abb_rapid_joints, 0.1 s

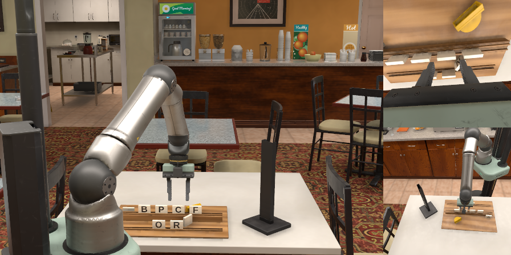R joints -31 50 17 88 -19 55 -3, 451 360 95, -9 -15 -98, 86 -51 0, 52. Torso joints 578. Base. Camera -280 -1152 729, 45 87 -22, 89 -46 -1
MoveAbsJ [-31.2,49.7,16.7,88.2,-19.3,54.8,-3.4], vmax, fine, tool0;
g_MoveTo 51.8;
Set_torso [577.6];
Set_base [0.0,0.0,0.0];

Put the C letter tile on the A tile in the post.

MoveAbsJ [-31.2,50.0,16.7,88.2,-19.3,54.5,-3.4], vmax, fine, tool0;
Set_base [-0.1,0.0,0.0];
